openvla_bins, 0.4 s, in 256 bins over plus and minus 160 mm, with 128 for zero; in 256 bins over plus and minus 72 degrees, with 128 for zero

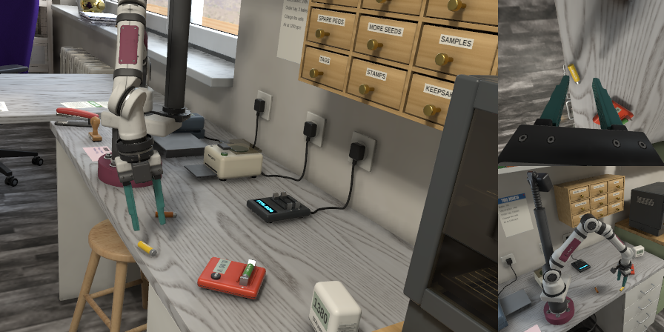R -199 109 990, 9 93 37, 93 -20 30, 40. Camera 517, 11 -94 -33

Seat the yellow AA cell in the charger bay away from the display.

127 134 125 126 87 129 127
